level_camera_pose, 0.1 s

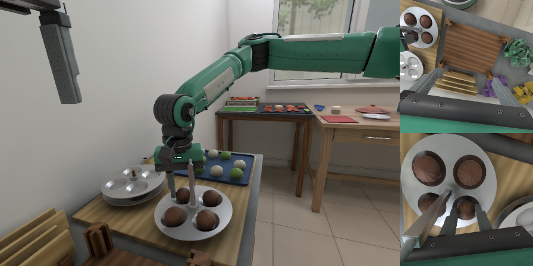R -59 284 403, 0 100 0, -100 0 -6, 36. L -156 12 144, 0 100 0, -27 0 -96, 110. Base. Camera 1164, -2 31 95, 100 5 0
R485571351500600500400500494036 L461503286500600500473500404110 B500500500

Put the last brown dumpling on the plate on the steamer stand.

R485571351500600500400500494052
